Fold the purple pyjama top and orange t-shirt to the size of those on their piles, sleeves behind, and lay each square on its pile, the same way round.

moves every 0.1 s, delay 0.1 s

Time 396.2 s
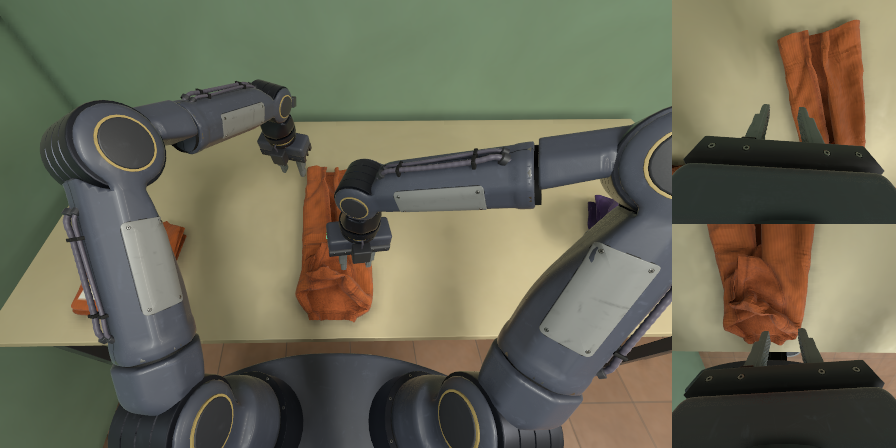C554 R512638324500600500599500515040e576542296 L471638392507598518594499467040e434553315 E500554

R504499497500499500500 L498500496
hold
R500500499
L500499499
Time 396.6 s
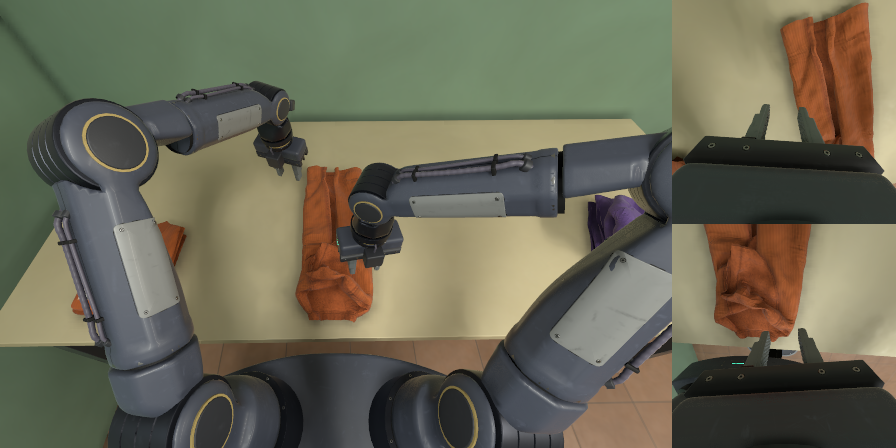C554 R514638323500600500598500517040e577542295 L470638391505598517594500466040e434553315 E500554

hold
hold
hold
L499499499
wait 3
R500500498501496500500 L500499492500503500500
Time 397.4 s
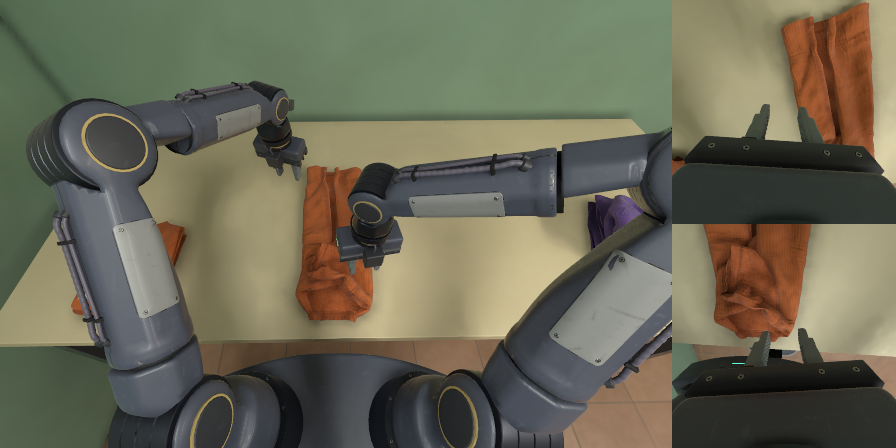C554 R514638323500600500598500517040e576542295 L470638391505598517594500466040e434553315 E500554

R501501496501492500500 L499500484500506501500
R501502494502488500500 L497500475500510502500
R501502493502485500503e506502500 L497501470500512502503
R501503493502483501500 L497502467500513502500
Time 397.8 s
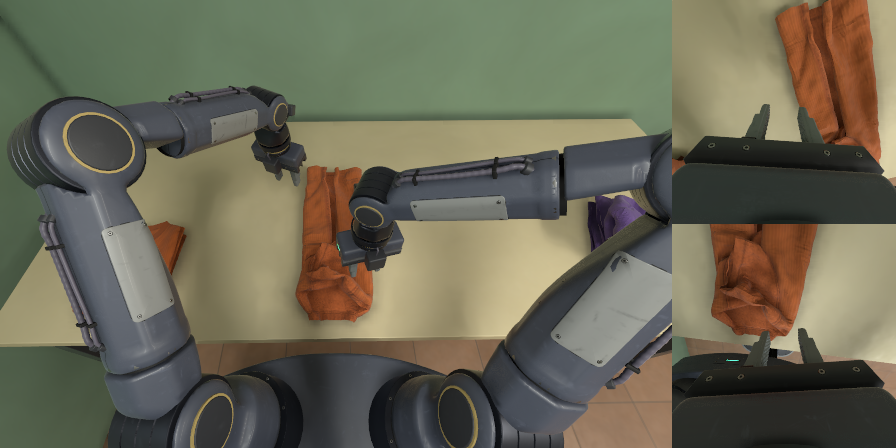C554 R514639322500600502595500530040e577542294 L469638383505599516590502457040e431549309 E500554

R502505493502482501500 L497503466500514502500
R502505493503482500500 L497503466500514502500
R501505493503483500500 L497503467500513502500
R501505494503483500500 L497503467500513502500
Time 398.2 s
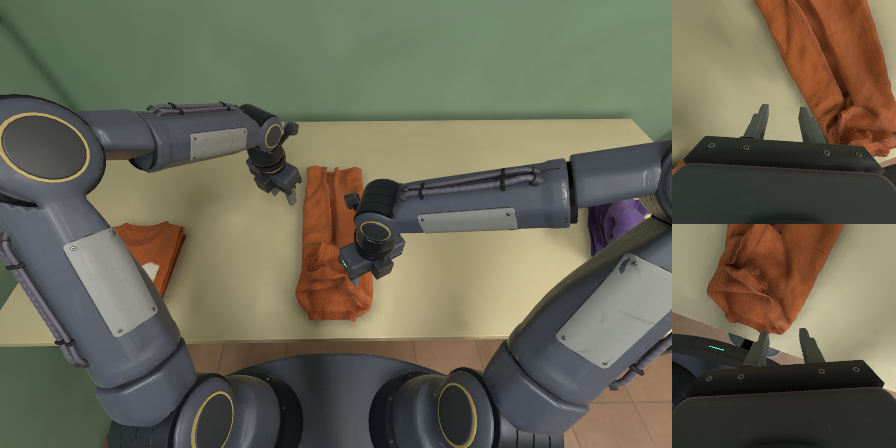C554 R515641319498600505584499554043e579542294 L467640370506599515580505440043e427544301 E500554

R501506494502483501500 L497504467499514502500
R501506494502483501500 L498504468499513502500
R501506494502483500503 L498505468500513502503
R501507494503483500500 L499505467500514501500
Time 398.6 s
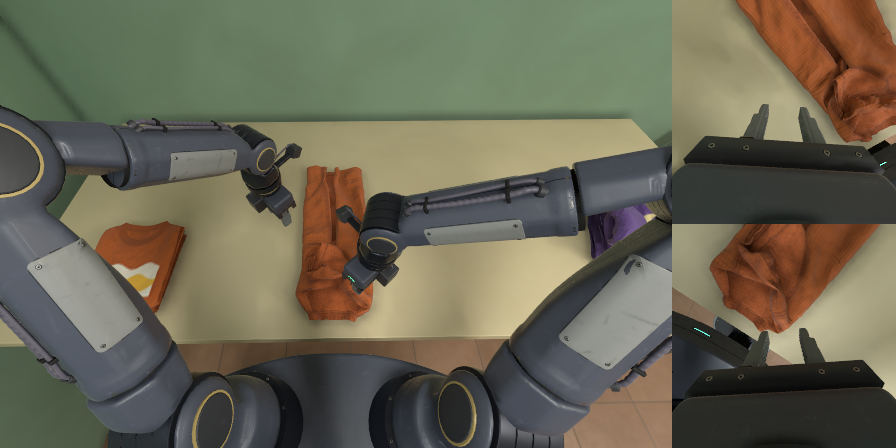C554 R515644317495600508566497575043e581543294 L466642355506599514564507424043e424540294 E500554

R500507494503483501500e505505505 L499505466500515501500
R500507494502483501500e506506506 L499505466500515500500
R500507494501483500500 L499505466501516499500
R499507494502482500500 L499505465501516498500
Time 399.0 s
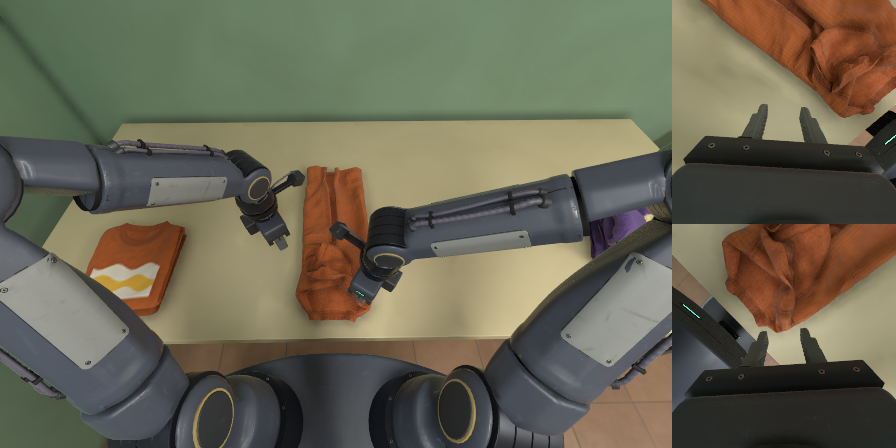C554 R515648315492599509545495589046e583545296 L466645341508599513545508411046e421538286 E500554

R499508494502483501500 L499506465501516499500
R500509494502483501500 L499507466500516499500
R500510495501483501500 L499508467500517499500
R500512496501483501500 L499509470501517498500
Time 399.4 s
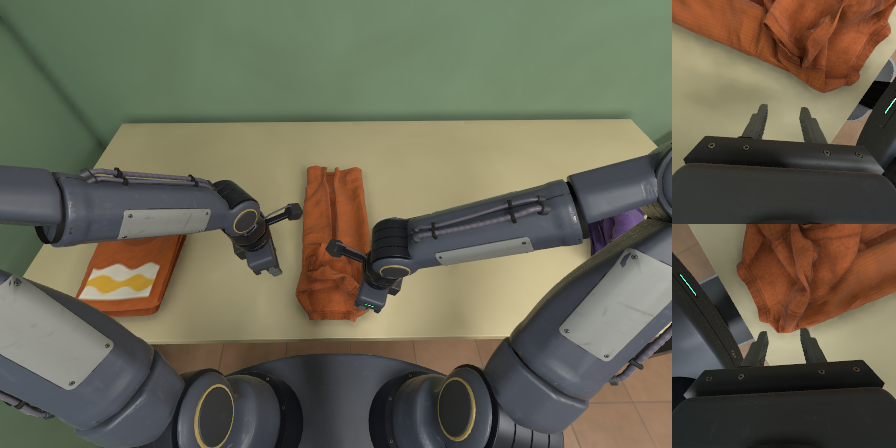C554 R515651313489599510524493597046e584547298 L465647328513599512526508404046e419536279 E500554

R500515497502483501500 L500511472501516498500
R499520498502487500500 L503516476501514498500
R498525498501491500500e494517525 L505519480500511498500
R497526499500495500500e492519526 L507520485500507498500
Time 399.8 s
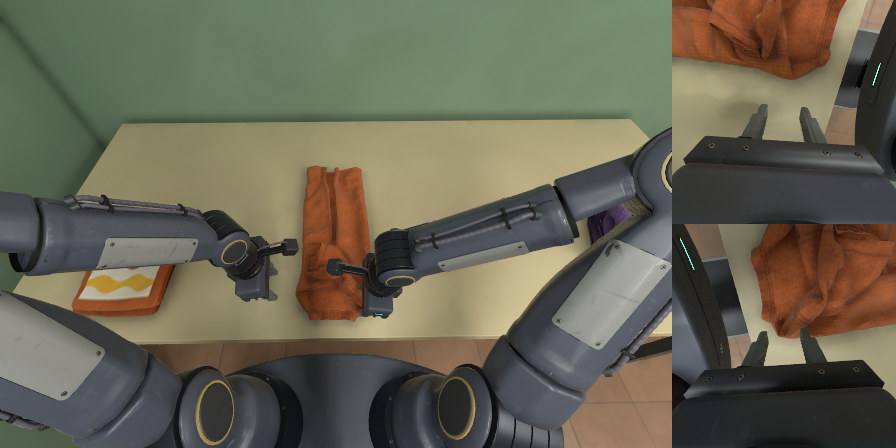C554 R515658312487599509503492600046e583553306 L466653318518598510504509401046e417536279 E500554

R498524499e491517523 L509518489500504498500
R499515499 L507511494
hold
hold
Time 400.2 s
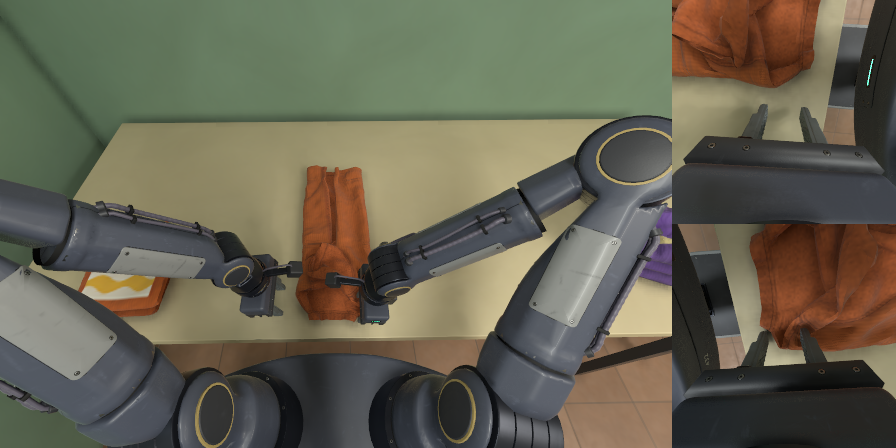C554 R514667312486599508500492600046e580557312 L468659314520598509499509400046e419538284 E500554

hold
hold
hold
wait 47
R500500499 L502503499
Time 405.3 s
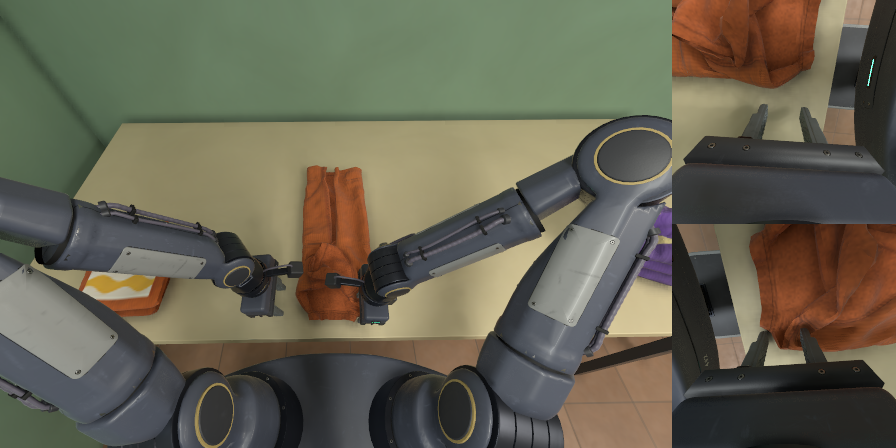C554 R514667312486599508500492600046e581557312 L468659314520598509499509400046e419538285 E500554

L505506498
R501501500 L508508498500500499500
L511508498500499499500
L513505499500499501500
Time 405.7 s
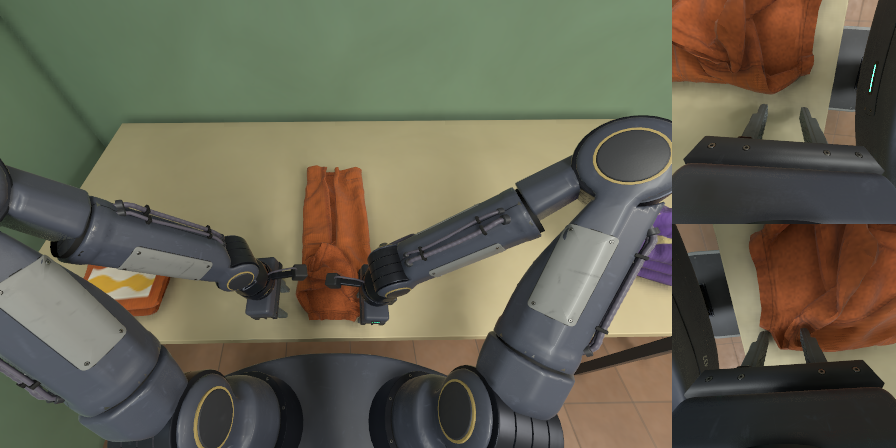C554 R514667312486599508500492600046e581557312 L472663313521597509500509400046e422539290 E500554

R500500499 L515502499500500502500
L515501499500500502500
L515501499500499502500
L516503499500500503500e518502513
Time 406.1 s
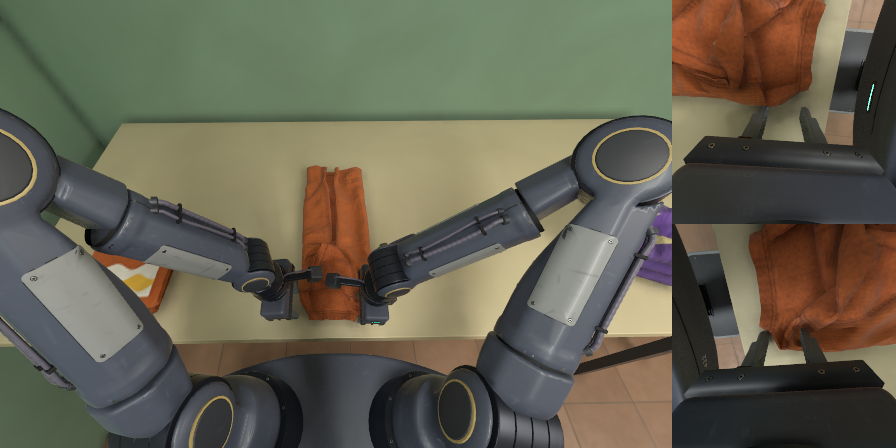C554 R514667312486599508500492600046e580557313 L478663313518598509501509400046e430538294 E500554

L515505499
L509506499500500502500
L503506499500499502500
L501504499
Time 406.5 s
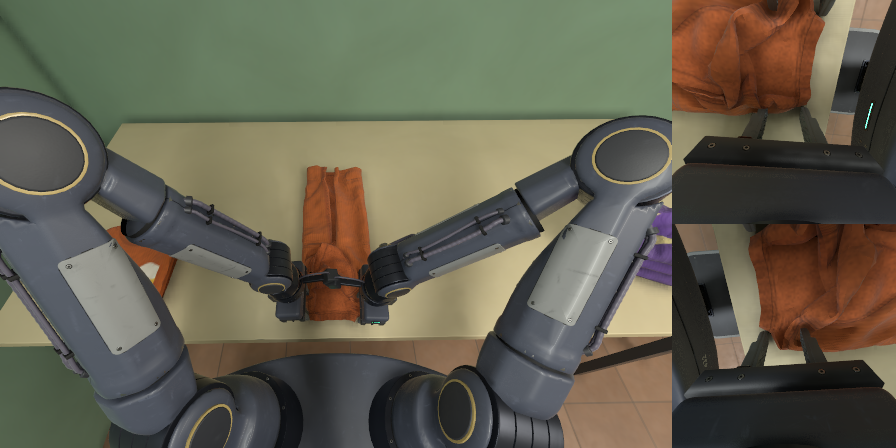C554 R514667312486599508500492600046e580557313 L482666313514599508501508400046e437539299 E500554

hold
hold
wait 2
R500501499 L500501499
R500502499 L500502499
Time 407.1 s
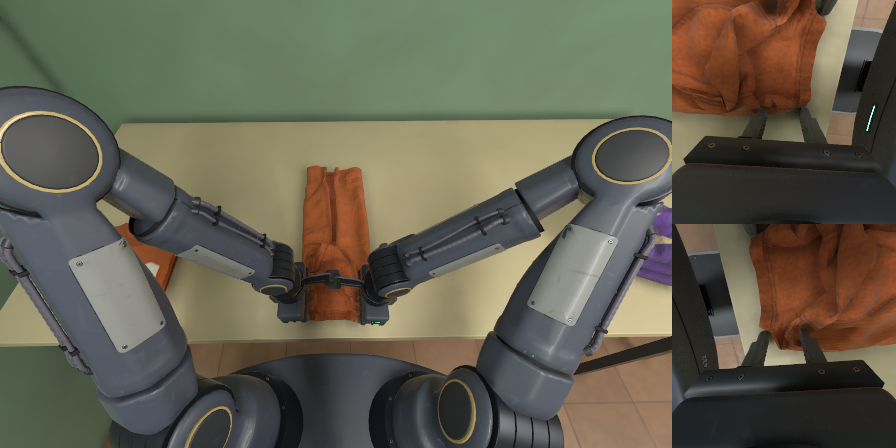C554 R514667312486599508500492600046e580557313 L482666313515599509501509400046e438540299 E500554

R500502499 L500502499
L500502500
L500502500
hold
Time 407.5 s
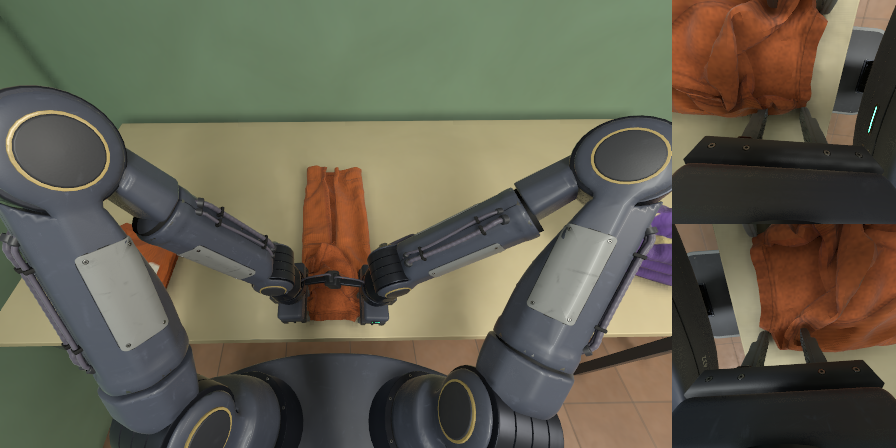C554 R514667312486599508500492600046e580558313 L482667313514599508501508400046e439540300 E500554

hold
R500502500501500501495 L501502500501500500494
R500501501 L501501501
R500501501501501500490 L501501502501500500490
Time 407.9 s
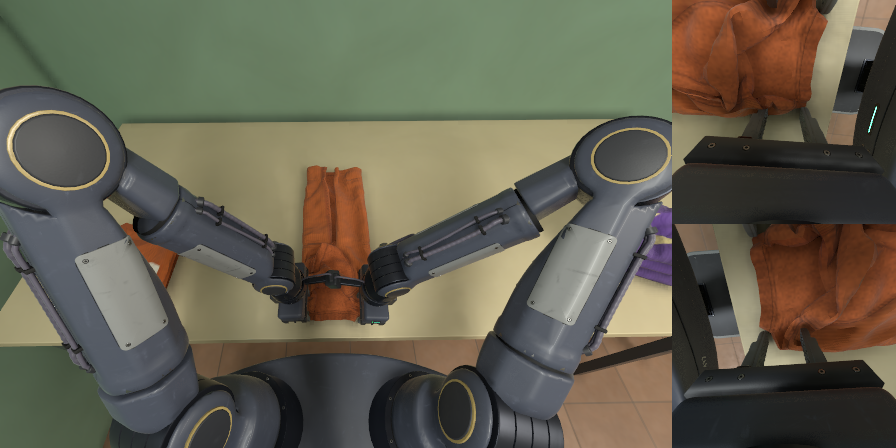C554 R514667312486599508500492600046e581558313 L482667314514599508501508400045e439540300 E500554

R500501503 L501500502
R500501502500500500494 L502500503501500500490
R500501503 L501500503501500500494
R500500501501500500495 L502500503501500499490
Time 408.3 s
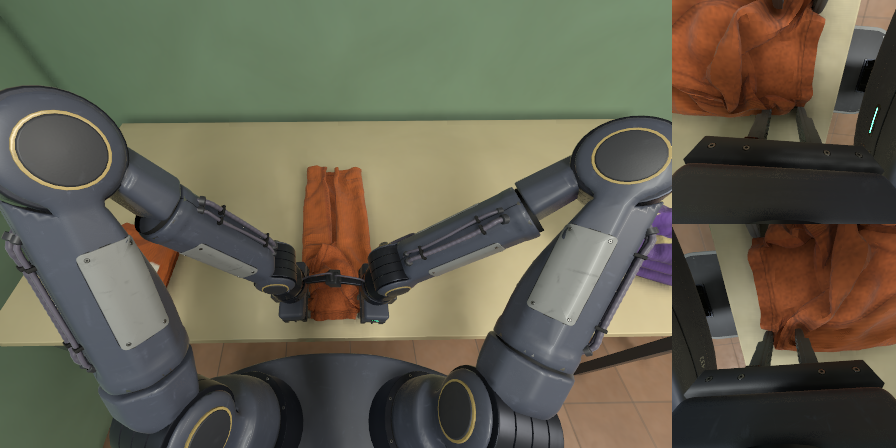C554 R514667313486599508500492600030e581558313 L483667314514599508500508400030e439540301 E500554

R500501501 L501500502
R500501501500500500495 L501500502500500500495
R500501501
R500502501500500500495 L501500501500500500495
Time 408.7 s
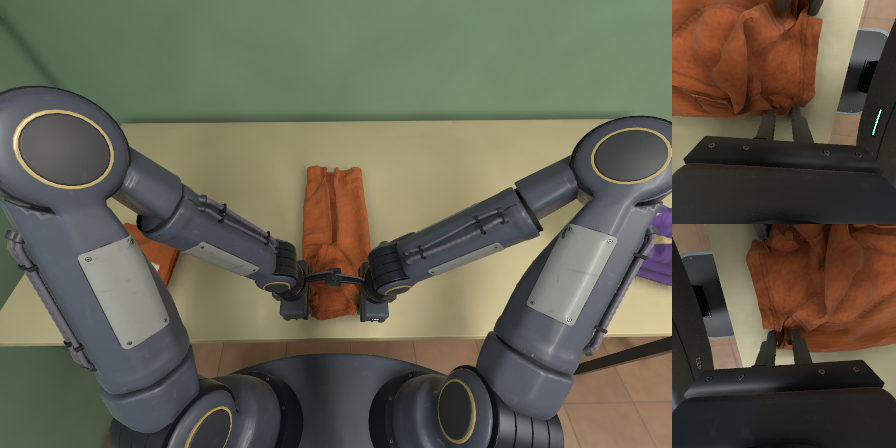C554 R514667314486599509500491600021e581558313 L483667315514599508501508400021e439541301 E500554

R500501501500500500500 L501500502
R500501501499500500494 L501501502500500500494
R500502501
R500502500500500500494 L501501501500500500494
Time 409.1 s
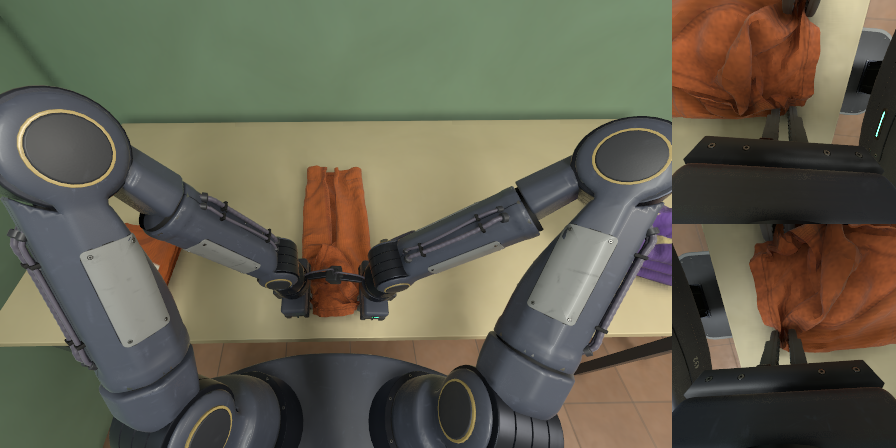C554 R514667315486599509500491600012e581558313 L483667316514599508500508400011e439541302 E500554

R500501500500500500494 L500501500500500500495
L500501499
hold
R500502499 L500501499500500500500
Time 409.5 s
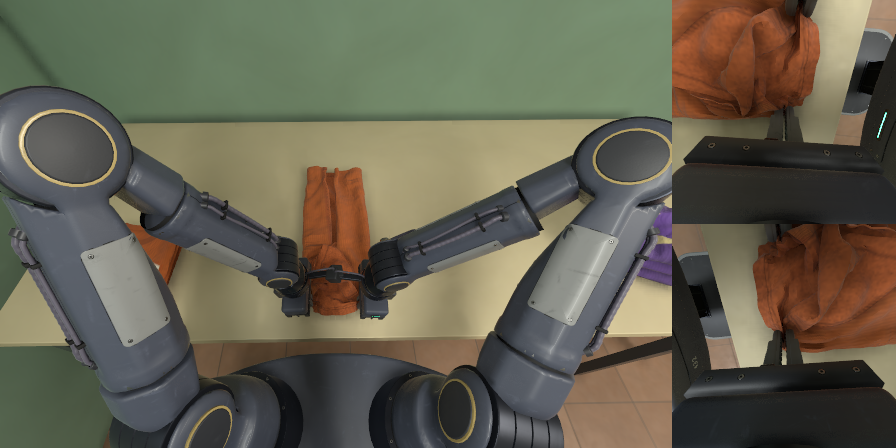C554 R514667315486599509500491600006e581558313 L484667317514599508500508400003e439541302 E500554

R500502499500500500490 L500502499
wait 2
L500501499
hold
R500501499
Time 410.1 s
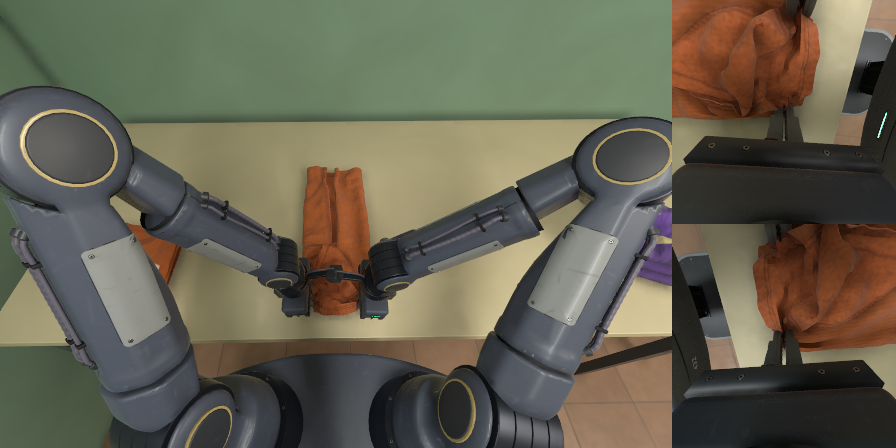C554 R514667315486599509500491600004e581558313 L484667317514599509500509400003e439541302 E500554

L500502499
hold
hold
R500502499 L500501499
hold
hold
L500502499
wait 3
R501501499 L500501499
hold
R500502499
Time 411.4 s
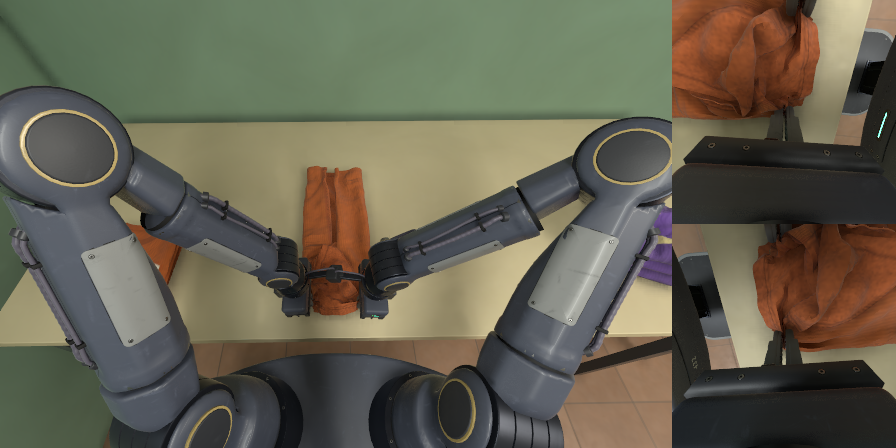C554 R514667315486599509500491600004e581558313 L484667317514599509500509400003e439541302 E500554

hold
L500502499
hold
R500501499
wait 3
R500502499 L500501499
hold
hold
L500502499
R500501499
hold
hold
R500502499 L500501499
hold
hold
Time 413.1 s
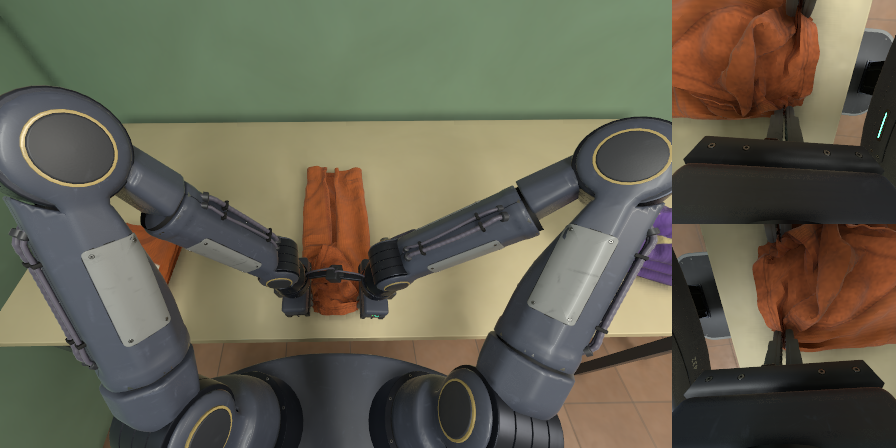C554 R514667315486599509500491600004e581558313 L484668317514599509500509400003e439541302 E500554

L500502499
R500501499
hold
hold
R500502499
L500501499
hold
hold
L500502499
R500501499
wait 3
R500496498 L499495498
R500489497499500500500 L499488497
R500481497498500500500 L500480496499500500500
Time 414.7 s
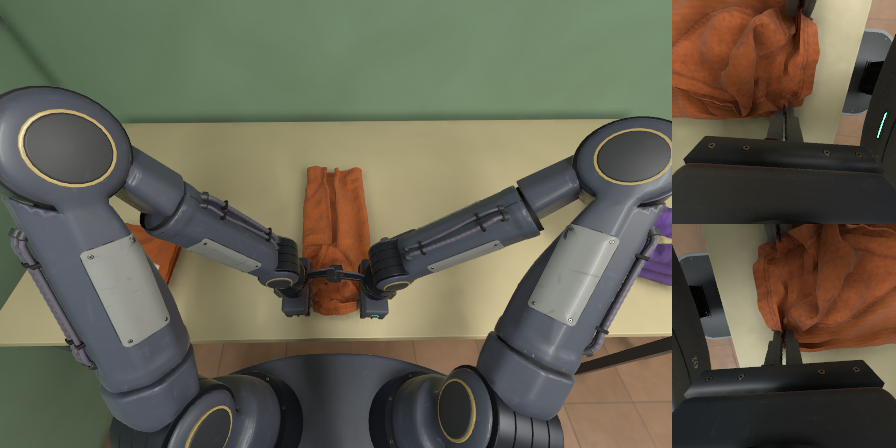C554 R514665315486599509500491600004e582556311 L483665316514599508501508400003e436540300 E500554

R500474496498500500500 L500473495498500501500
R500471495498500500500 L500470494498500501500
R500470494498500500500 L500470493498501500500
R500470494497500500500 L500470494498501500500
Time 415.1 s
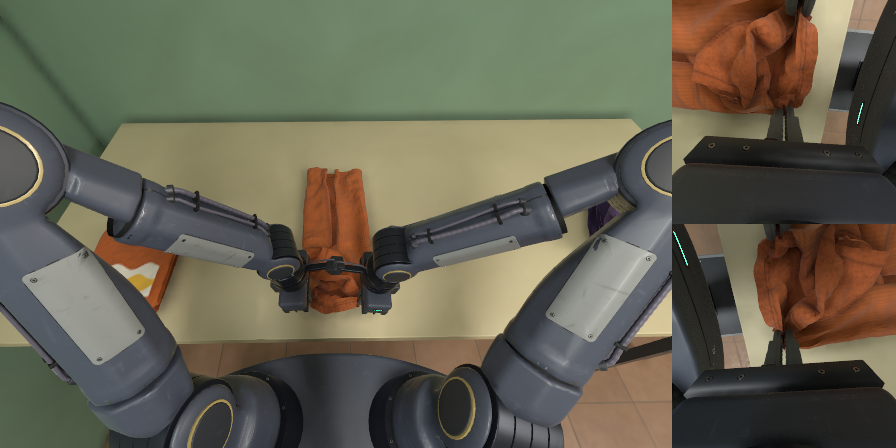C554 R514655314486599506500494600004e586550301 L484655314513599506500506400003e428537290 E500554

R500471494 L500471495498500500500
R500471496498500500500e508493481 L500471496498500500500
R500470498498500500500 L500470497498500500500
R499470499498500500500 L500470498498500500500
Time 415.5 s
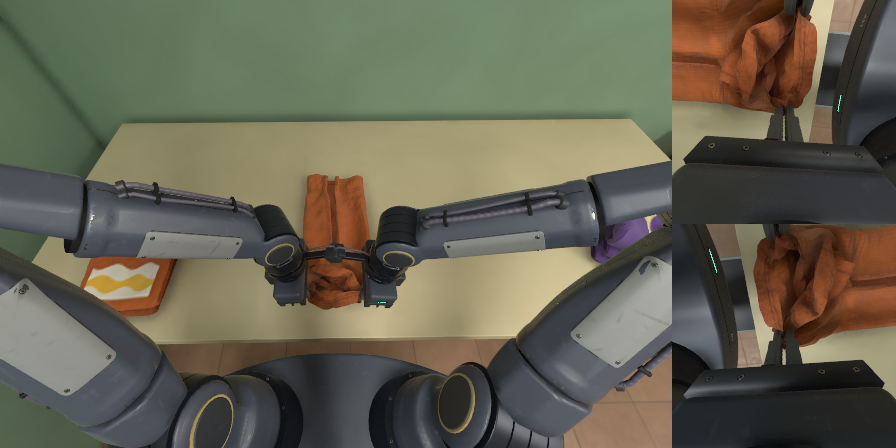C554 R514641312486599503500497600004e589546292 L484641313513599503500503400003e423534279 E500554

R500471499498500500500 L500471498498500500500
R500476499498500500500 L500476498498500500500
R500482499498500500500 L500482499
R500491499 L500491500499500500500
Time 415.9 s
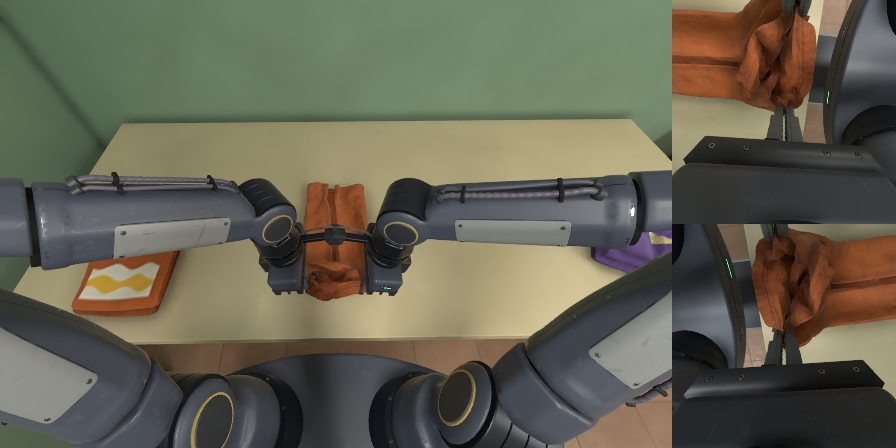C554 R514630312486599500500500600004e590544286 L484631313514599501500501400003e421533272 E500554

hold
L500500499
hold
hold
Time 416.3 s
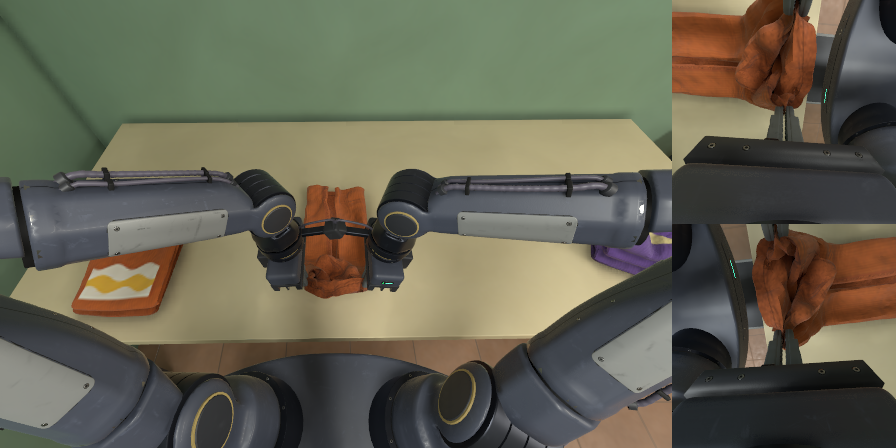C554 R514630312486599500500500600004e590543285 L484630313513599500500500400003e421533272 E500554

hold
R499500499
L500500499
hold
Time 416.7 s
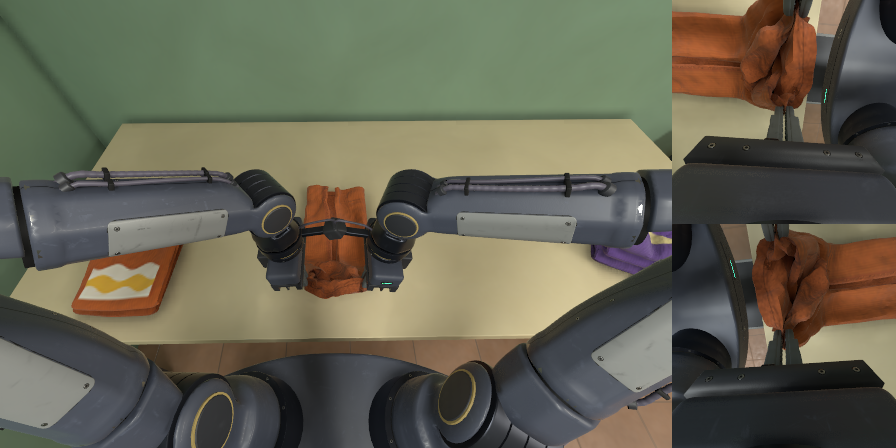C554 R514630312486599500500500600004e590543286 L484630313513599500500500400003e421533272 E500554

hold
hold
R500494503499500500500 L500494503499500500500
R500488509 L499488508498500500500
R500482516497499499500 L499482515497500499500
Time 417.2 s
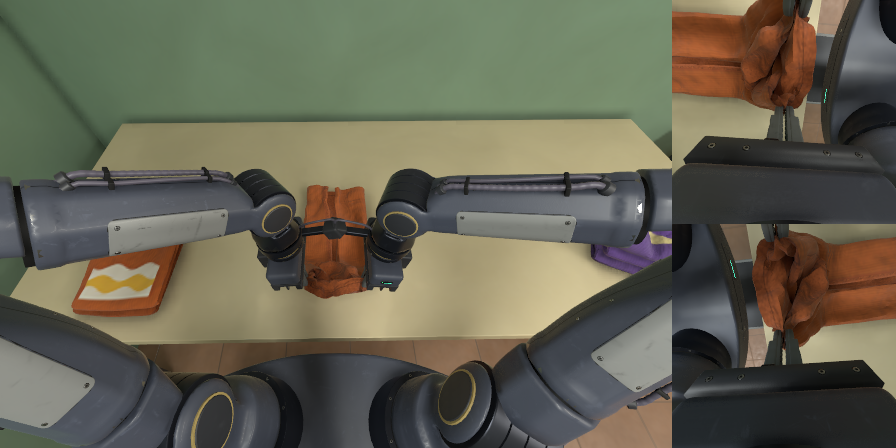C554 R514628314486599499500501600004e590544286 L484628314513599499500499400003e421533272 E500554

R500479520496499499500 L500479520497500499500
R500482524496500500500e501510518 L500482524496500500500
R500487525497500500500e500512521 L500488525496500500500
R500492527496500500500 L499492527496499500500
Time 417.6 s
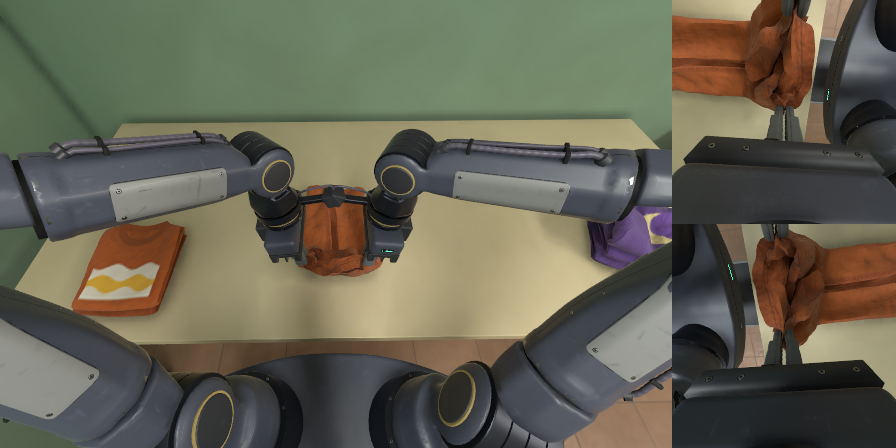C554 R514621324486599493500507600004e591548293 L483621324514599493500493400003e422534278 E500554

R499494528496500500500 L499495528496500500500
R499496529496500500500 L500497529496500500500
R500497531496500500500 L500497530496500500500
R500498532496500500500 L500498530496500500500
